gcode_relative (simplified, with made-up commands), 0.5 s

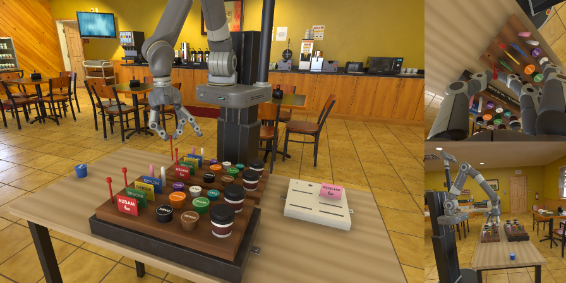R 481 117 184, -7 5 -100, -84 53 9, 8, tips 0 -18 176, 30 102 173, 0 14 178, -30 100 173. Base. Camera 1004 790 478, -70 -62 -36, -67 74 1

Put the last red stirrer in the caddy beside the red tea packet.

G91 G1 X7.7 Y-11.4 Z-38.8 A0.0 B0.0 C0.0 S0.0
